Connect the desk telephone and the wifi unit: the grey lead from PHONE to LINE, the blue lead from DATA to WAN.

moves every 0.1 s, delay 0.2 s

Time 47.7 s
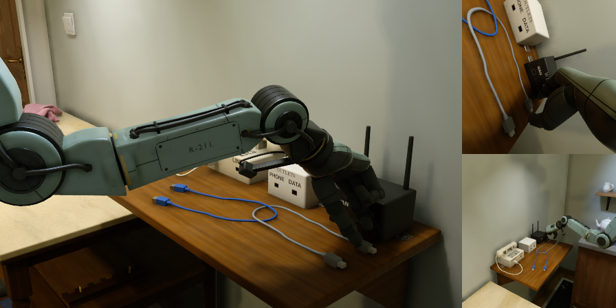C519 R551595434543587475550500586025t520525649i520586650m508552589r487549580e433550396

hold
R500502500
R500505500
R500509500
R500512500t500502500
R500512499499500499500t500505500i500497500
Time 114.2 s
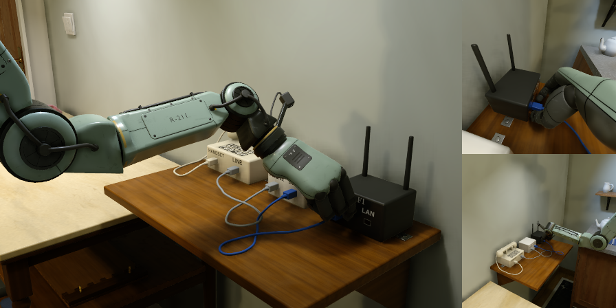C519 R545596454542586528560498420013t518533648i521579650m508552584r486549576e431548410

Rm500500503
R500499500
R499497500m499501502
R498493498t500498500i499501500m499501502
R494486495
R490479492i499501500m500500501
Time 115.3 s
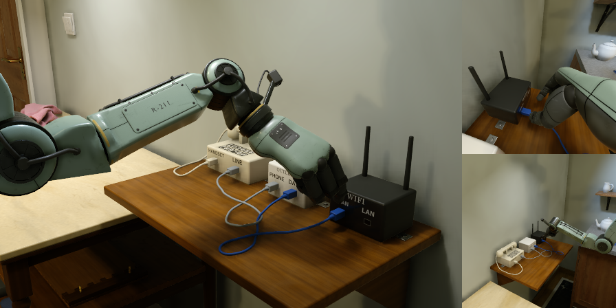C519 R536581447542586529560498420018t519530649i520582650m508552590r486549579e422553403

R490490492t500494500i499506500
R496496497
hold
hold
hold
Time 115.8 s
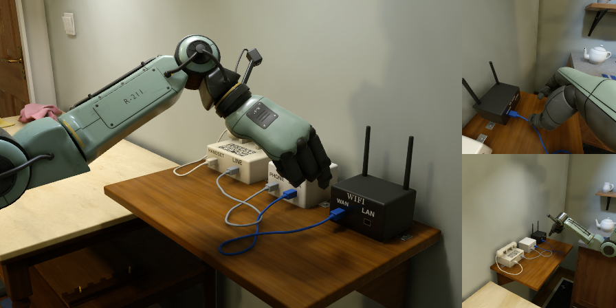C519 R530575442542586529560498420028t519524649i519589650m508552590r486549579e418554400

hold
hold
hold
hold
hold
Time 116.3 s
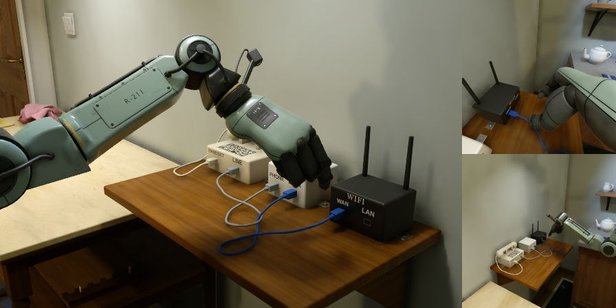C519 R530575442542586528560498420029t519523649i519590650m508552590r486549579e418554400

hold
hold
hold
hold
hold
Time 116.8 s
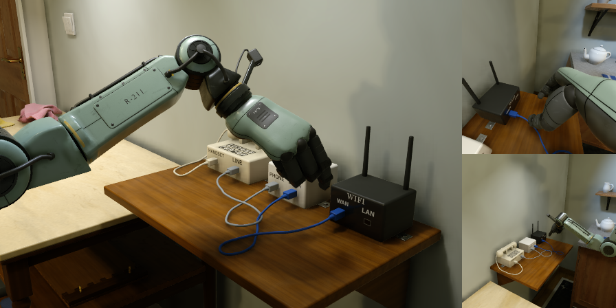C519 R530575442542586528560498420029t519523649i519590650m508552590r486549579e418554400

done
